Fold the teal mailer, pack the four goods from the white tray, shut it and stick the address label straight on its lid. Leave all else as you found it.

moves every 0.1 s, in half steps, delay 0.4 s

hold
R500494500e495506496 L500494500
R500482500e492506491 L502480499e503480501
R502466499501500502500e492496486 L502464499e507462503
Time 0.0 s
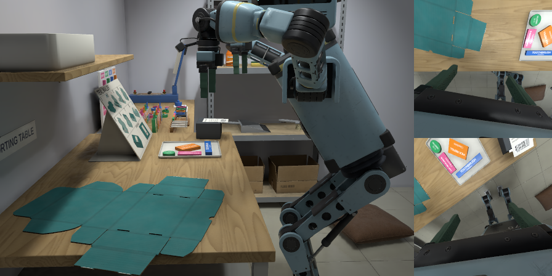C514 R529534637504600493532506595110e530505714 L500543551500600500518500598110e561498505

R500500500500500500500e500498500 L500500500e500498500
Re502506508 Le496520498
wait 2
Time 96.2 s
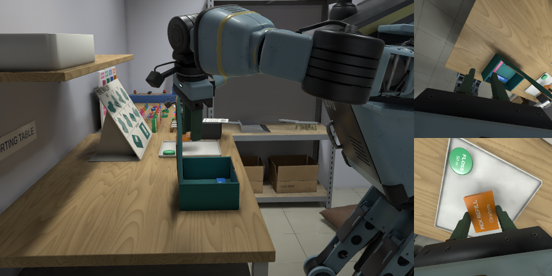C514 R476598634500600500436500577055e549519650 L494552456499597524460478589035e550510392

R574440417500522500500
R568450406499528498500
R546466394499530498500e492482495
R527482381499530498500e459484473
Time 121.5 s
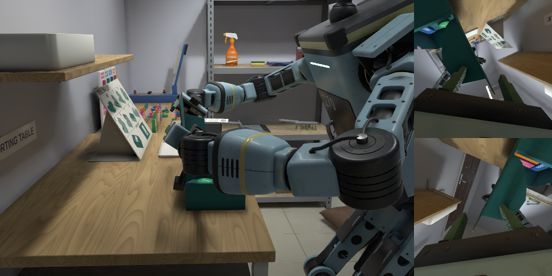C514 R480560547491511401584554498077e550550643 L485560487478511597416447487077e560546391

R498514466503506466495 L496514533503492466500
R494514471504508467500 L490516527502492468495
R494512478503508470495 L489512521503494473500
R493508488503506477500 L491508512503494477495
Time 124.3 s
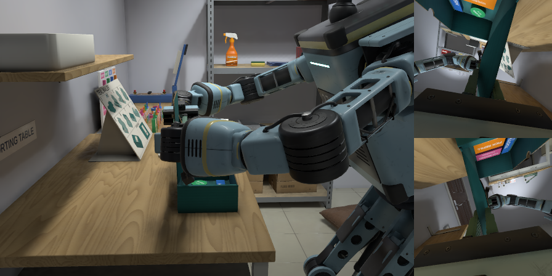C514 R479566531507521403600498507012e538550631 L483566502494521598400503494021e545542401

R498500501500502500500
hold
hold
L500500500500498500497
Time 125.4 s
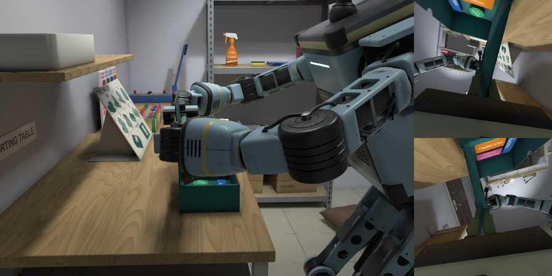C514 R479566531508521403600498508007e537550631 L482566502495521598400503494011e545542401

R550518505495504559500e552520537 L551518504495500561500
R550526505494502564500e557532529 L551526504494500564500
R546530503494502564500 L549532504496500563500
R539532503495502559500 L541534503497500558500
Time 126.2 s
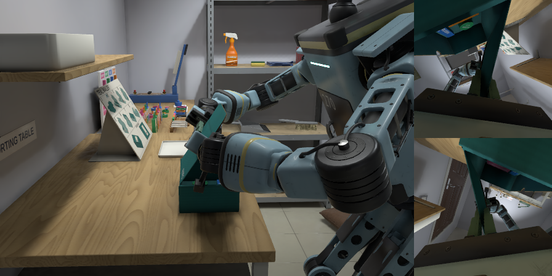C514 R496572532495516401578562506007e554558641 L499572503481518597421438496011e560552393

R498502501498502504500 L503506501500500504500
L500502500501500502497
L500502500
hold
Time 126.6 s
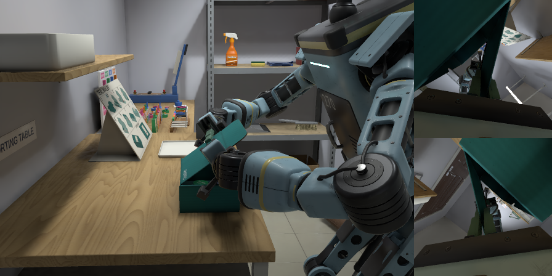C514 R501578532491512401557582505007e562565641 L504577504476513596443418497011e567559393

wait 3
L504504495502500499509
L507506489502500499523
L515508470
L520504451
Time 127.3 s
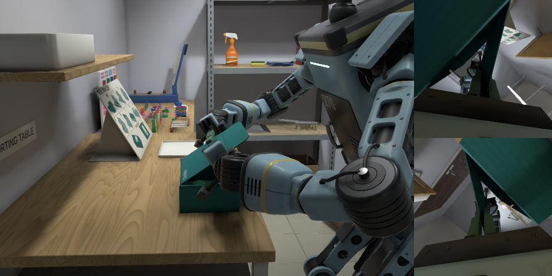C514 R501578533491512401555583505007e562565641 L504578504476513596445417497011e568560394

L520498437
L520494428
L521492425
L518490429499500498540
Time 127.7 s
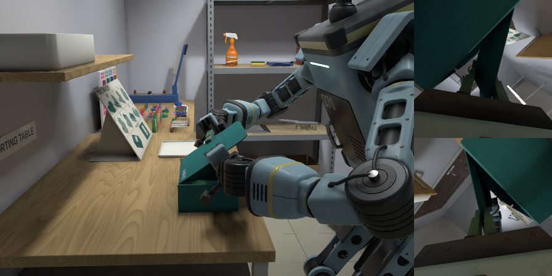C514 R501578533490512401555583504007e562565641 L506579501476513596444417497034e571560392

L503480454489494490540
L488472479479488484540
L482468490474486480533
L483468491474486480500
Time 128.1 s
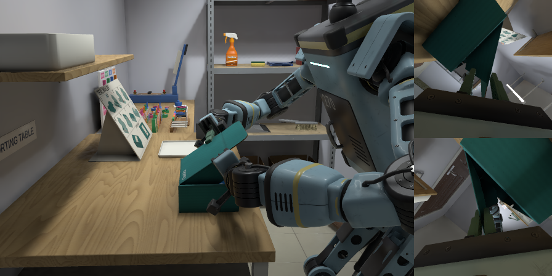C514 R501578533490512401556583504007e562565641 L511578484476513596444417497034e582556385

L488468495477486481500
R502500499498500501500 L494470501479486480500
L496470505479486480500
L494470506478488483500
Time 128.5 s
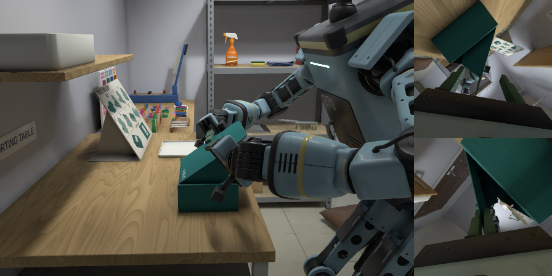C514 R501578533490512401556583504007e562565641 L509572479470531590435424505083e582542379

L495470508477488481500e466470506
L500468516472484477500
L506464526468480473500
L509462534464476470500
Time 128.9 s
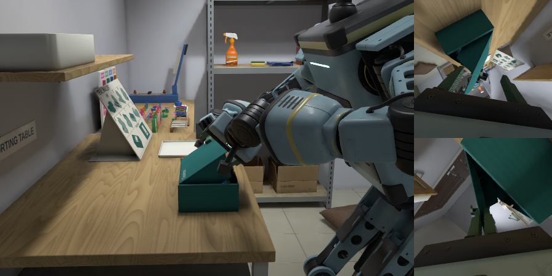C514 R501578533490512401555583504007e562565641 L507565479467550580424435509083e577531378

L510466548459474466500
L510472559453470460500e359438607
L508484568450470460500e366418631
L506494569449470461500
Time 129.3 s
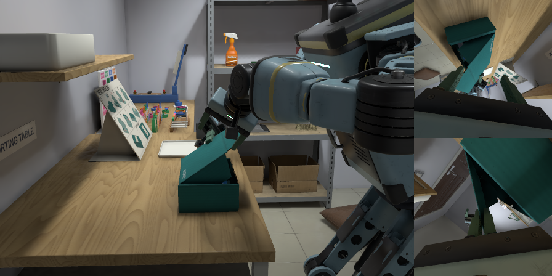C514 R501578533490512401555583504007e562565641 L508558483469572562413453512083e566525382

L504502570453474465500
L502508573461478470500
L503524563474486480500
L503546545
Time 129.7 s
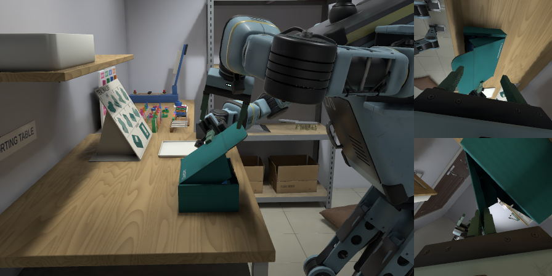C514 R501578533490512401556583504007e562565641 L509553496483595526402482503083e538512404

R499500498 L507550524
L514538508
L518534503
L518540503
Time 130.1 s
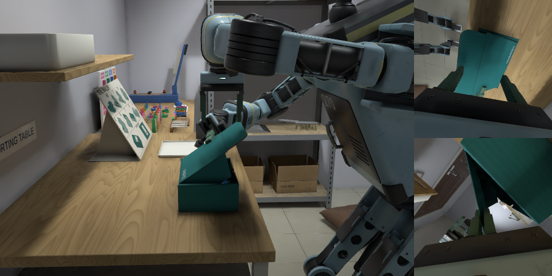C514 R501578533490512401556583504007e562565641 L510557510500600499400500492083e523505434

L518544503499500503500e499514498
L517546501501500509497
L510544501500500516500
L495540499498500520495
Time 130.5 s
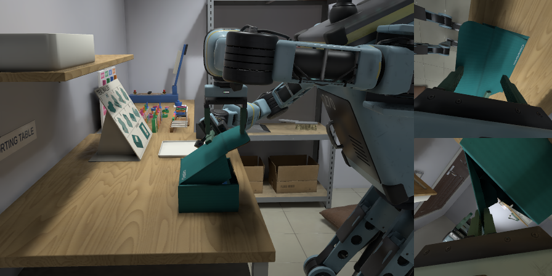C514 R501578533490512401555583505007e562565641 L513565512500600500400500492083e522510436

L485534498497500523500
L480528498497500523495
L480518498496500525500
L477510497497500530495
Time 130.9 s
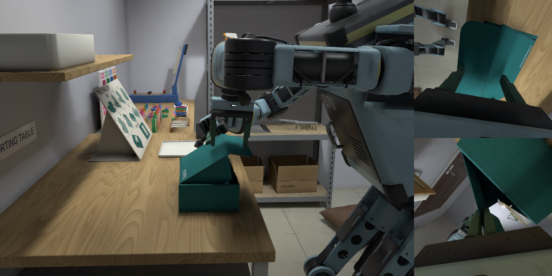C514 R501578533490512401554584505007e562565641 L515574513492600499401492491075e522512436

L482506497498500524500
L487504498499500514495
hold
L496502500499500503495
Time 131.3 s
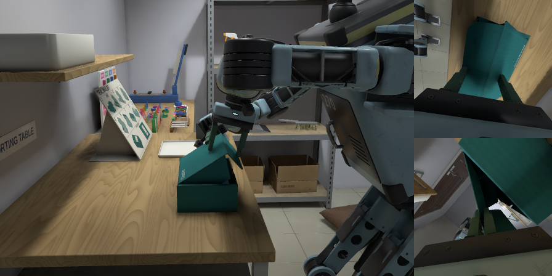C514 R501578533489512401555584505007e562565641 L511579512474597497404474492067e521513438

hold
hold
R503500498497500502500 L487504498501504502497
R504502500496500505500 L477508497500506504500
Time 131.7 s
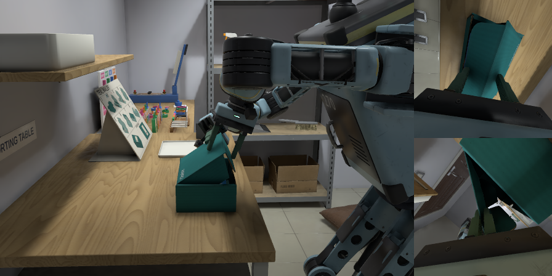C514 R501578533489512401555583504007e562565641 L509579512465594497407465492057e521513439

R508506498497498511500 L484516496499504510500
R511512498497496518500 L496520498499502514500
R513514499496496521500 L504522500499500517500
R512516500497498518500 L504520500499500517497
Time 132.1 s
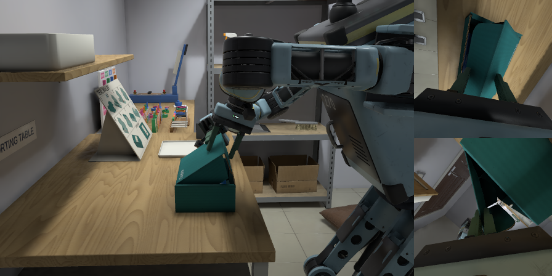C514 R501578533488512401554584504007e563565641 L508579512464593497407464494054e521512439

R507510500497498511500 L503514501499500510509
R504504500499498503511
R504502502
R503504510498500501511
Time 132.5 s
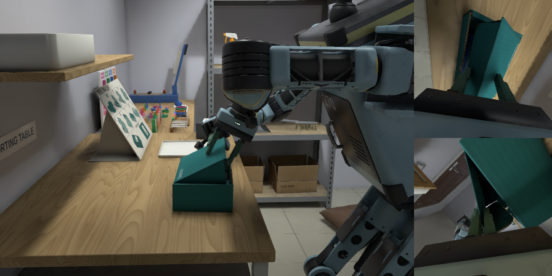C514 R502581533487509401543590503007e566569640 L507583512455589497411454495053e521514440

R505504525498500501500
R507502540
R507498551
R507498559e524474532 L499502498501500502500
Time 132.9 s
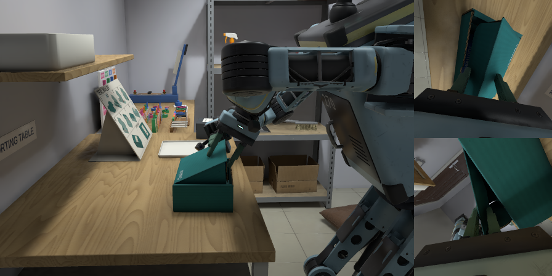C514 R503582533488508401540592503024e567570640 L508584512452588497412452496054e520515441

R507496566 L502510499500500504500e499500505
R506492573 L507516500500500500513
R502486590e538474529 L516514500501498471500
R497478604502500499500e543478526 L523510500503498442518
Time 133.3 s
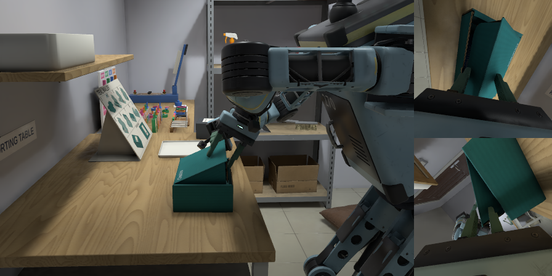C514 R505582543487508401540592502025e572568643 L508584512452588497412452496054e520515441

R497478609505512501500e560472530 L523510500505500441500
R499482608508526502500e572450539 L520512502504500456500
R506488592510528501500e570444535 L515512502503500473500
R513496576510526501500e571466521 L508514502502500485500
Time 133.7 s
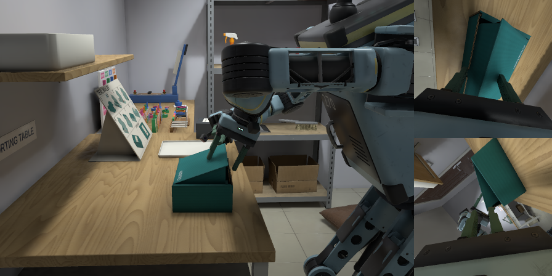C514 R506579561487508401540592502025e579562651 L510587512464593497407464495074e521516440

R514502571508526502500e578496502 L503516501500500488500
R520504577509526504500e590518486 L500514500501500490500
R523504586511530503500e595516480 L500516500501500490500
R527508596511534503500e597504479 L499516498500500493500
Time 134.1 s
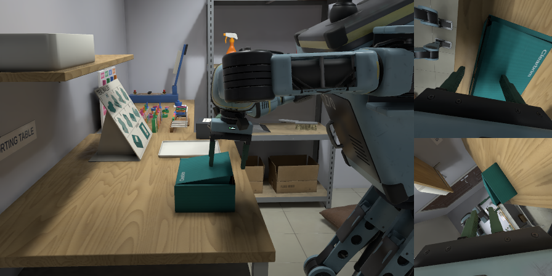C514 R507576584470515406540592502025e593552658 L514589512492600499400492494078e521519437

R529508604511536503500e594498474 L499508498
R530510610514538503500e591496469 L500498500
R529510611514540503500e583494467 L500482500
R530510610512540505500 L499464498
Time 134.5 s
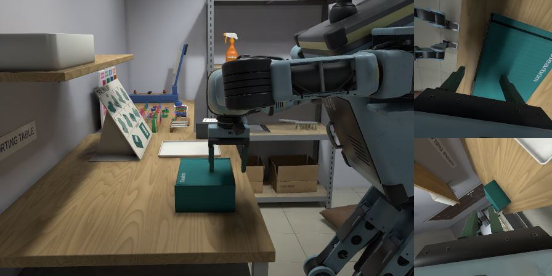C514 R512577602450521416538592500025e612553656 L514592512500600500400500494078e521522437

R531510612514538503500 L500452496
R532510613513538502500 L501458497
R531510612513540502500e544498469 L500478500
R531510612514540503500e536500471
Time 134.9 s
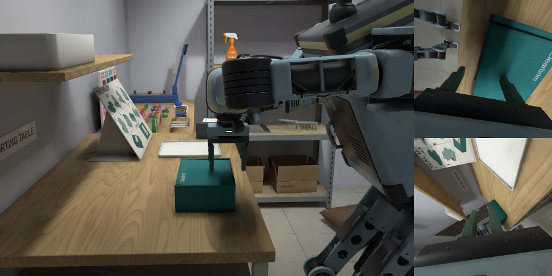C514 R520579626427527437536593499025e632552650 L514590512500600500400500494078e521521437

R530510613514538503500e529504474 L500500500
R529510611514538503500e522506478
R527510612514540503500e513510483
R511518608511536503500e494518494
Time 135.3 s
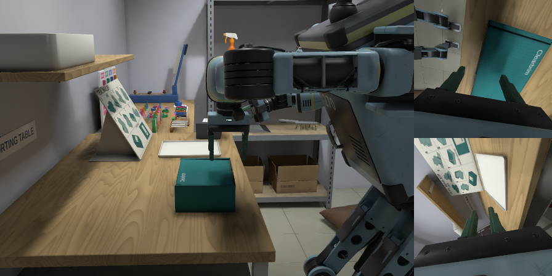C514 R528582651412531464534594498025e644552642 L514583512500600500400500494078e521517436

R480528596508526502500e464524514
R466532572505516501500e455522522
R478520537503508501500e471512515
R492506510e491502505
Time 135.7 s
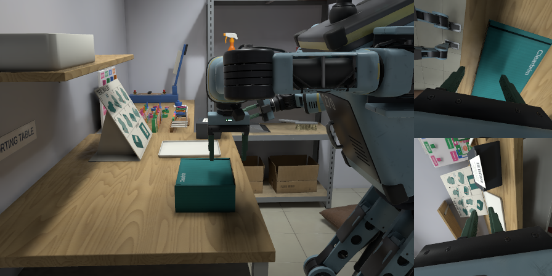C514 R534584676405531494532595498025e649553637 L514583512500600500400500494078e521517436

Re498500501
hold
R498500501
hold
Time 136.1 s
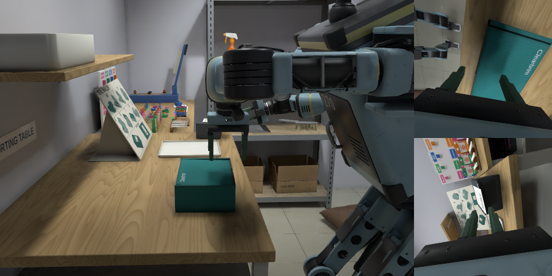C514 R530589689405530505530595498025e642558640 L514583512500600500400500494078e521517436

R500500500
R497502499500500500497
R475512505
R449522512
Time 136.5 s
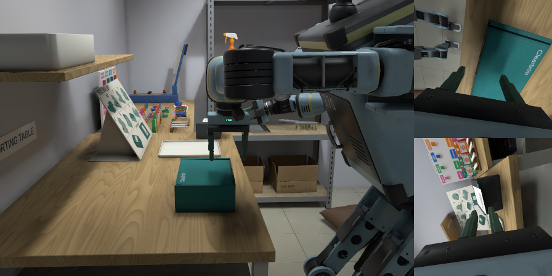C514 R530589689405531505531595499025e642558640 L514583512500600500400500494078e522517436

R440520512
R449512507
R466506502
R481504500
